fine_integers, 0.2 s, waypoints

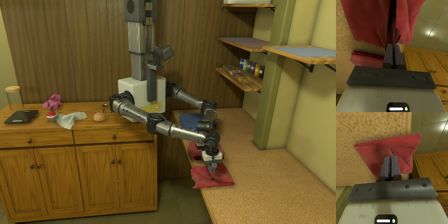R 728 -100 104, 3 5 -100, -57 -82 -6, 4. L 615 -23 103, 11 -1 -99, -61 -79 -6, 3. Base. Camera 1366 -1019 891, -67 63 -39, 68 74 2
72763,-10008,10393,-29361,9293,-263,386,61473,-2324,10327,-29429,10012,-1670,340,0,0,0

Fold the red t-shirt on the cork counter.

72747,-9983,10358,-29394,9198,-245,274,61484,-2243,10371,-29412,10016,-1679,208,13,18,6
